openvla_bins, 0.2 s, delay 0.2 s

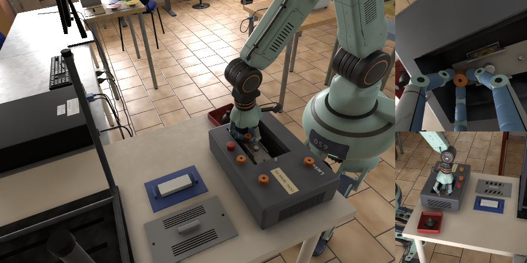R 164 14 864, 19 61 76, -49 74 -47, 23, tips 0 -21 147, 16 9 147, -17 9 146. Base. Camera 664, -9 -75 -65

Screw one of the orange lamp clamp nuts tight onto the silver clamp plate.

129 126 128 120 60 69 50 128 128 128 129 129 128 127 129 128 128 128 128
